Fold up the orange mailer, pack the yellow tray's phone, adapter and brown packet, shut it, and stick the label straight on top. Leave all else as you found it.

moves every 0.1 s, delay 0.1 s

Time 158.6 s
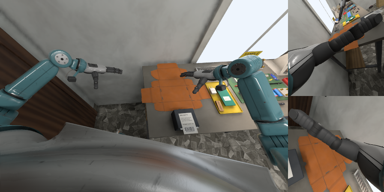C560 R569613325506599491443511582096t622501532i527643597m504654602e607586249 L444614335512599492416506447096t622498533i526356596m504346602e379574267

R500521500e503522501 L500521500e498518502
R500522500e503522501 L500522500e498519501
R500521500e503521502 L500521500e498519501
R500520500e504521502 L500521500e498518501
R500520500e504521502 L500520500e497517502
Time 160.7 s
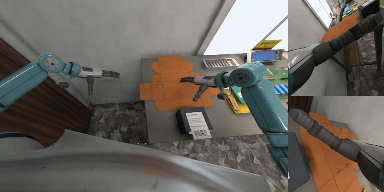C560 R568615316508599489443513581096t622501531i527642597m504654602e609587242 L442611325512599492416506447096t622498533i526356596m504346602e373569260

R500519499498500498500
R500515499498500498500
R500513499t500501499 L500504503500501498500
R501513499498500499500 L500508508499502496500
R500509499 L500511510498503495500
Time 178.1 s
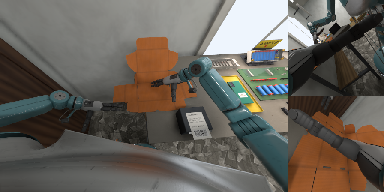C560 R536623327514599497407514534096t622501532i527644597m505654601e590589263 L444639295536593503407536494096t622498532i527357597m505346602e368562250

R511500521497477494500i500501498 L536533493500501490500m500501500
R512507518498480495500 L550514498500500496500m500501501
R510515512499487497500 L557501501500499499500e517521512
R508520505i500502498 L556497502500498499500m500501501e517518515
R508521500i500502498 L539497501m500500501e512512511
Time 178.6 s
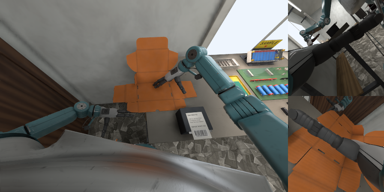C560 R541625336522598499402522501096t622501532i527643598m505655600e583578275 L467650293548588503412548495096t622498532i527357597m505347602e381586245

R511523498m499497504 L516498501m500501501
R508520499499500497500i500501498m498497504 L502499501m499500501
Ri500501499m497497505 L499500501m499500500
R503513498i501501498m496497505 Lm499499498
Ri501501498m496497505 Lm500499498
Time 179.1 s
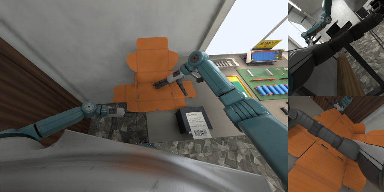C560 R544630337516599501401516501096t622501532i527649590m505663589e583580274 L474650294548588504413548494096t622498532i527357597m504347603e384589249

Ri502501499m497497505 Lm500498498
Ri502499502m497487518 L499498500500499500500m501495494
Ri503498503m497487518 L498491500500498501500m501494492
Ri503496505 L499483500500498503500m501495492
Ri502496505m497487517 L503477500499497505500m501495492
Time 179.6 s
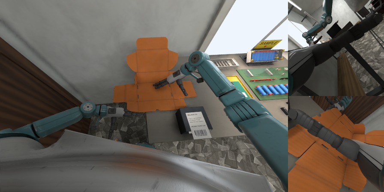C560 R544630337515599501401515500096t622501532i529648591m504661591e584580274 L474647294547588505412547492096t622498532i527357597m504345600e383587249

Ri499495507m498487517 L508472501499496507500
R504513498i497491511 L511469503499496509500m500494492e491479523
Ri495489512m498487516 L512468507498496510500m499494492e499492516
Ri495491511m499487516 L512468512497495512500m497495492e507505512
Ri495489512m500486516 L510469518497494514500m496495492
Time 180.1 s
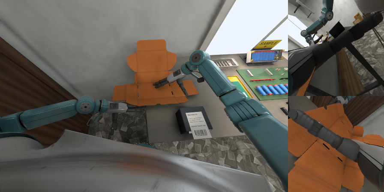C560 R543629337513599501401513500096t622501532i527647592m503659595e584580274 L477633295532595505406532486096t622498532i527357597m506343598e378578258

Ri496487514m502486517 L504474522498494513500m495497494
Ri497488513m503486517 L499480525498495512500m495502502
Ri499488512m504486517 L497486527497497511500m494508509
Ri500490510m504488515 L497492528497498510500m494512514
Ri501492507m505490512 L496499527497499510500
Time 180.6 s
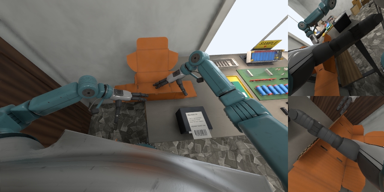C560 R543629337514599501401514500096t622501532i526643598m504658596e584580274 L477622305510599504403511479096t622498532i527357597m505345599e384582268

Ri502494505m504492510 L496504524497499510500m494508510
Ri501495504m503494507 L497507519497498509500m494507508
Rm502496505 L498508513497498507500m495505506
Ri499495505m500497504 L497508509m496501501
Ri498495507m498498503 L497509507m493494492
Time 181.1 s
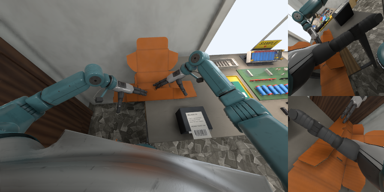C560 R543629337515599501401515501096t622501532i528644596m506659594e584580274 L476622314499600501402499479096t622498532i527357597m506348605e391583277

Ri498495507m497498503 Lm490494492
Ri498495507 L499505502498498502500m486495492
Ri498491510m497496506 L500499495499498499500m484496491
Ri499490511m498494508 L501496489500498496500m484496491
Ri501493508m499493510 L501497485500498494500m491496492
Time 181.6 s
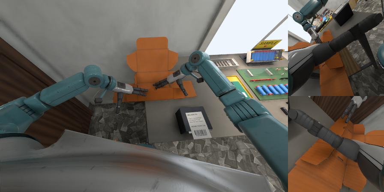C560 R544630337515599501401515500096t622501532i526646594m504661592e584580274 L476622312501600502402502479096t622498532i527357597m497341594e390583275

Ri502494507m500492512 L501500483500498493500m502497494
Ri503495506m501492511 L501503484500499494500m514501503
Ri503495505m501491512 L502504486500500495500m516508513
Ri503497503m501488516 L502505488500500495500m509509514
Ri503498502m500486517 L501505490501500496500m501507509
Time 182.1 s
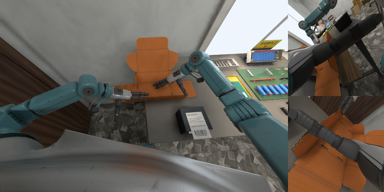C560 R544629337515599501401515501096t622501532i528646594m505661592e584580274 L477622304512599503403513478096t622498532i527357597m507342596e384582268

Ri501495505m499486517 L501505492501500497500m497503504
Ri500493507m498486517 L501505494500501497500
Ri499491510m497486517 L501505495500501497500
Ri498490511m496486517 L500505496500501497500
Ri497491511m496486517 L501506496500501498500
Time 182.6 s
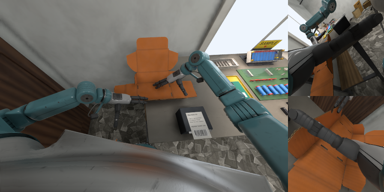C560 R543629337515599501401515501096t622501532i527644595m505660593e584580274 L478625300519598505404519479096t622498532i527357597m504346602e382581263

Ri498490511 L501506496500501498500
Rm497486517 L501507496501502496500
Ri500492508m498486517 L492507495500502498500m501500499
Ri501495505m499486516 L471503495499501505500m502499497
Ri503498502m501488514 L456499495498499511500
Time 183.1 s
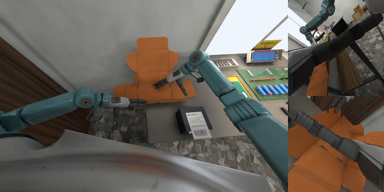C560 R543629337514599501401514500096t622501532i526643598m503658596e584580274 L476628297522597505404523482096t622498532i527357597m504346601e380579261

Ri503498501m501489513 L456499494497497517500m502501500
Ri503498501m502487515 L467501493496497517500m502503504
Rm501486517 L483501497497498510500m502505508
Ri501495506m501486517 L494502500i498500500m502505508
Ri500493509m500486517 Li495499500
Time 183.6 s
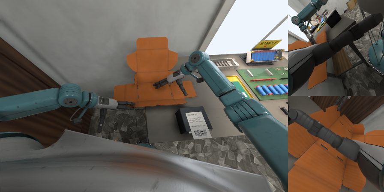C560 R543629337515599501401515501096t622501532i528645594m505660593e584580274 L459627294501600501403502477096t622498532i529357597m504342597e371564260

Ri499494508m499486517 Li493500501m502512514
Ri498493509m498486517 Li491500501m502513515
Ri498491510m497486517 Li490501501m502511513e502509496
Ri498490511 L498503501499500502500i490496494m504507508e504518489
Ri499495506 L498504502i490495492m506502502e506524485
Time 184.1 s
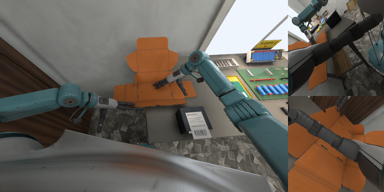C560 R543629337514599501401514501096t622501532i526644596m504659594e584580274 L459626294502600501402502478096t622498532i526358599m502345600e371564259

Ri500498502 L498504502m508498497e509527483
Ri501503495m499487515 Li493495492m511495492e511529482
Ri502505493m500487516 Li494495492m513495491e514531480
Ri503505493m501486516 L499502502i496495492m515496491e516531480
R504510498i503505493m501486517 L491495503i497495492m514497492e506513485
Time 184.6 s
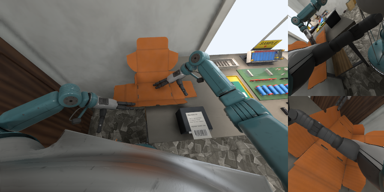C560 R544629337515599501401515500096t622501532i527647593m504660593e584580274 L459627294502600501402502478096t622498532i525354594m505340593e375577250

R504506498m501486517 L481488504500499500500i499495492m511498495e492489490
R503503498i499498503m501486517 L475489499501498496500i500495492m504500500e486479477
R503501498i498496505 L475495491502497491500i502496493m493503506e490482458
R504501498m500486517 L477501486503496488500i502501502m491506510
Rm500486517 L479505486503496487500i501504506m492507510
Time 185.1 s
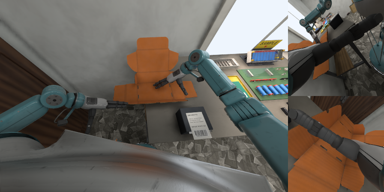C560 R544628337518598500402518501096t622501532i528645595m504659595e584580274 L449623292510599503404511475096t622498532i526349587m510339592e373574237

Rm500485516 L485505491502497492500i500504506m496506507
Ri500504494m501487515 L493503496501498497500i500503503m498503504
Ri500504495m501489513 L499501500i500501501
Ri500503496m501488513 Lm500501501
Ri500501499m501491511 Li500498497
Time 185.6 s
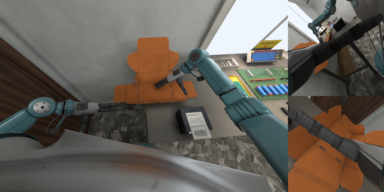C560 R544627337519598500402518501096t622501532i527646595m504657597e584579274 L444624289520598506406521472096t622498532i527357597m504346601e375572221

Ri500498502m501492509
Ri500497503 L500500501 B500499501
R503506499m501493509 L499500502500501500500 B500498502
R503506499499502496500m500489513 L499501503i501497496 B500496504
R502506498m500486516 L498501504500501500500 B500495505
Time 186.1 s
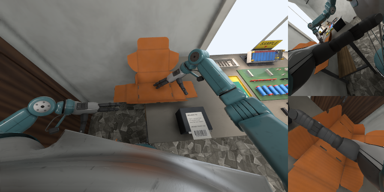C560 R544628337519598500402519501096t622501532i527644596m505659595e584579274 L444624289520598506406521473096t622498532i526357598m504347602e375572222

R502506498499502496500i500499501m500487515 L497500505500501500500 B499493507
R502506498499502495500m499486516 L496500506500502500500i500498498 B499492508
R503506498499503495500m499485516 L497500506500502500500 B500491509
R503507498499503495500m500486515 L496501507500502500500i500500499 B500490510
R503508498499503495500i500501500m500488513 L495501509500502501500i500502502 B500488511
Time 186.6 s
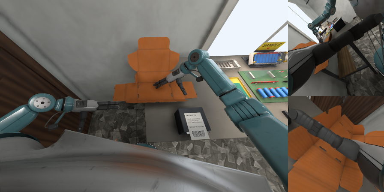C560 R543627336518598500402518504096t622501532i527643597m504657598e584580274 L442624292521598506406521475096t622498532i527355595m504347602e374572225

R503508497499504495500 L495500509500503501500 B499487512
R503507497498504495500m499488513 L495500509500503500500 B499486513
R502507497498504495500m499487514 L495500510500503500500 B499486514
R502507498499504495500i500500499m500486515 L495500510500503500500 B500485514
R502507498499504495500m500485516 L494500511500503500500 B500484515
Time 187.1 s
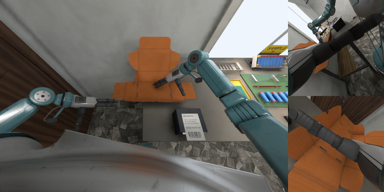C560 R542627336518598499402518509096t622501532i527644597m504657598e584581273 L439624296520598505404521480096t622498532i527357597m504347602e372572231

R503507498498504495500i500502498m501485516 L494501511499503500500 B499484515
R503507497498504495500i500505493 L494501512500503500500 B499484515
R502507497498505495500 L494500512500503500500 B499484516
R502507497498505495500 L495500512500504500500 B500483516
R502507497498504495500i500502497 L495500512500504501500 B500483516
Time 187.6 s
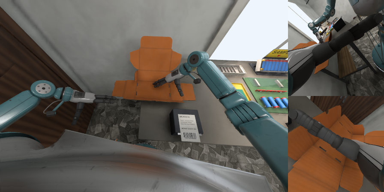C560 R541627335518598497403518515096t622501532i527645595m505656599e585582272 L436624302521598503403521486096t622498532i527357597m504347602e372572237

R502508497498504495500i500501498m500486514 L495500512500503500500 B499484516
R502508497498504495500m499487514 L495500512500503500500 B499484515
R502507496498504495500 L495500511500503500500 B499485515
R502508497498504495500m499485515 L496501511500503500500 B500485515
R502507497498504495500m500486515 L496501510500503500500 B500486514
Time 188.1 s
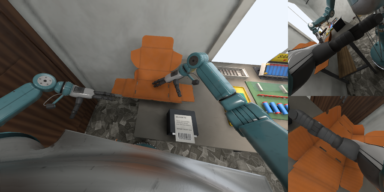C560 R540627334518598496404518521096t622501532i526644597m504657598e585583271 L433624308521598502403521492096t622498532i527357597m504347602e371572244

R502507497498504495500 L496500511500503500500 B500486513
R503508498m500485515 L497500510 B499487512
R503508498498503495500m501486515 L497500509500502501500 B499489511
R502507497498503495500 L497500507500502501500 B499490510
R502507497497503495500 L497501507500502500500 B500491509
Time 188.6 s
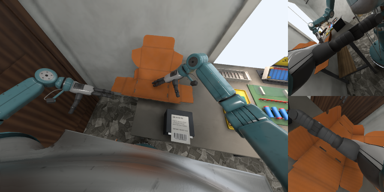C560 R539627334518598496405518525096t622501532i526643597m504656599e585584270 L431624313521598501402521497096t622498532i527357597m504347602e372572250

R503508497497503495500m501488513 L499501506500502500500 B500492507
Rm502490512 L499501506 B500493506
R503508497498502495500m501491510 L499500505500501500500 B500495505
Rm501492509 L499500503 B500496504
Rm500493508 L499500502
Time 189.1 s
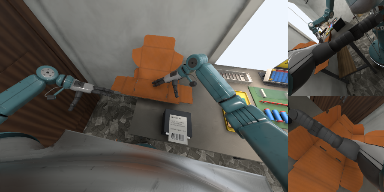C560 R539627334518598496406518528096t622501532i526643597m505657597e585584270 L430624315521598501402521499096t622498532i527357597m504347602e373573252

R503506498m500492510 B500499501
Ri501505493m499489513
Ri502505493m499487515
Ri502505493m499489513
Ri500501499m499489513
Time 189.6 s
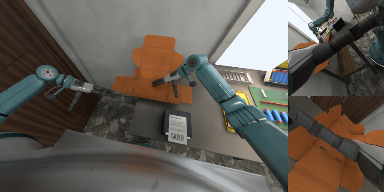C560 R539627334518598495406519528096t622501532i528647593m504657597e586584270 L430624316521598501402521499096t622498532i527357597m504347602e374573253

Ri499498502
Ri499497505m499490512
Ri499496504m500492510
Rm500494508
Rm500496505
Rm501498503
R500501501500500500500i500499502m501502498 L507504497500501503500
R500504501 L521511491500505510500
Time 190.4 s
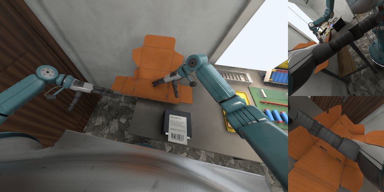C560 R539627334518598495406519528096t622501532i526643597m504658596e586584270 L430624316521598501402521499096t622498532i527357597m504347602e374573252

R500507500i500500501 L534514491500506514500
R500508499i500501499 L539510501500504514500
R500509499i501501498m499501498 L531506510500502510500
Ri501501498m498501499 L513502514500502504500
Rm497500500 L498499515500502501500
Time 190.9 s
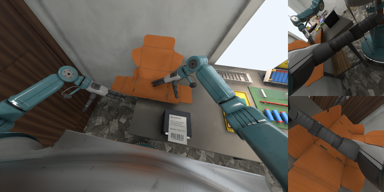C560 R539629334515599497405516528096t622501532i527645595m505660594e586585269 L444629315501600500400501506096t622498532i527357597m504347602e379578262

Ri500498503m497498503 L494495518500503500500m500501501
Ri501498503m497497505 L497491522500504500500
L503488526500505499500m499501502
Ri502497504 L509486528500505500500m498501502
Ri503497504m499497505 L517487527500506500500
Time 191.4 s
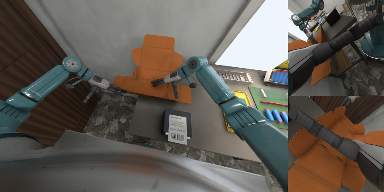C560 R539629334515599497405515528096t622501532i526646594m504661592e586585269 L443626325500600500401500513096t622498532i527357597m505348603e385580271

L525489523500507500500m497497497
Ri503498503m501497505 L530493518500507500500m496498497
Ri503500500m501497505 L533498511500508500500m497499498
Ri503501499m502497505 L532503505500510499500m498499498
L529506501501511499500m501497496
